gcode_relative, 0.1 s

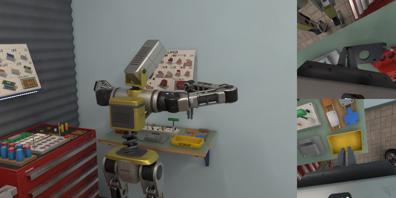R 322 -237 181, 14 1 -99, 4 -100 0, 9. L 260 141 62, -11 7 -99, 59 81 -1, 6. Base. Camera -1371 -723 651, 89 41 -20, 41 -91 -1

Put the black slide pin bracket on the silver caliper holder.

T1 G91 G1 X0.0 Y0.0 Z0.0 A0.0 B0.0 C0.0 S9.3
T2 G91 G1 X3.1 Y-4.7 Z3.5 A0.0 B0.3 C-7.7 S0.0
